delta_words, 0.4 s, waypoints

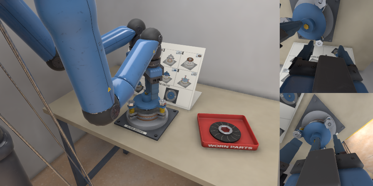R 30 428 702, 0 100 0, 35 0 -94, 45. L -22 418 818, 1 100 0, -81 0 59, 84. Base. Camera 586, -2 52 85, 100 4 0

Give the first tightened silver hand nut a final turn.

R left 82 down 14 away 2 ccw 30 L left 93 down 6 away 8 ccw 45 open 10 B500500500
